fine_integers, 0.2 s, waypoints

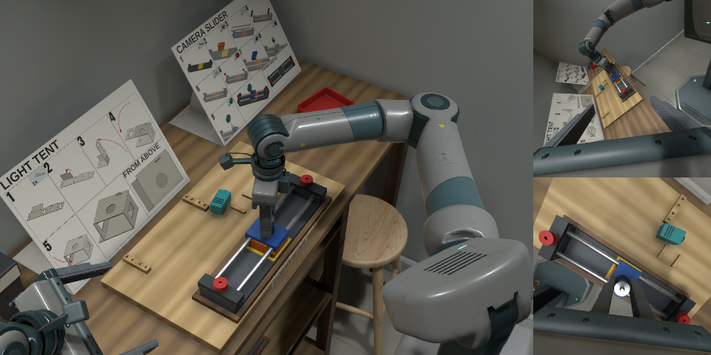R 502 -431 897, 0 0 -100, 30 -95 0, 32. L 528 17 1153, -8 -78 -62, -81 41 -41, 128. Base. Camera 92 439 1983, 31 -65 -70, -90 -43 0
50240,-43085,89729,31035,4804,52,3221,52828,1671,115269,10913,-22222,10109,12800,0,0,0

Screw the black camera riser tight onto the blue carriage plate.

50256,-43075,89555,30954,-5291,26,47,52832,1697,115284,10906,-22224,10127,12800,-75,3,-2
